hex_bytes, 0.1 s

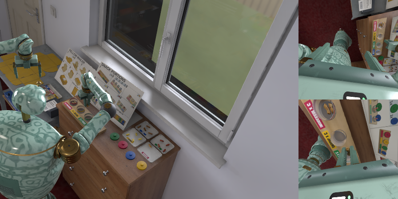R -205 1353 1438, 0 100 -1, 82 1 58, 12. L -516 1073 1322, 0 100 0, 95 0 32, 110. Base. Camera 2404, 10 65 75, 99 -16 0

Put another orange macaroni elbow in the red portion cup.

95F7968058007F8788EAD800800800800800800000800800800
